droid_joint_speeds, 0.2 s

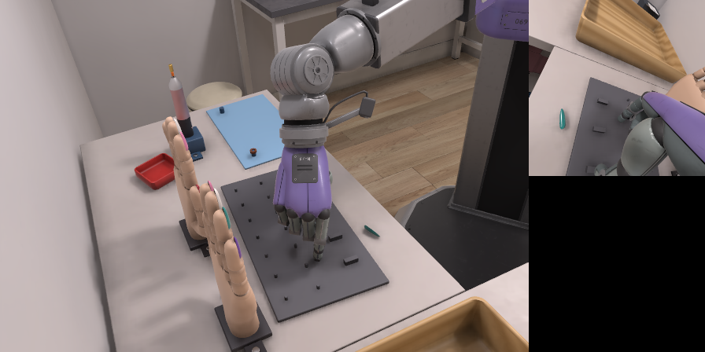R joints 23 82 159 22 -65 -54, 695 -199 825, -16 -7 -99, 89 42 -17, 44, tips 15 5 121, 14 91 121, 6 36 87, -8 32 78, -18 32 70. Torso joints 630. Base. Camera 1126 35 1312, -64 -47 -61, -52 85 -11

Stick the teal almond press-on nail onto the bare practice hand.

[0.00, 0.00, 0.000, 0.00, 0.00, 0.00, 0.53, 0.000, 0.000, 0.000, 0.000, 0.000, 0.000, 0.000, 0.000, 0.000, 0.000, 0.000, 0.000, 0.000, 0.000, 0.000, 0.000, 0.000, 0.000, 0.00]
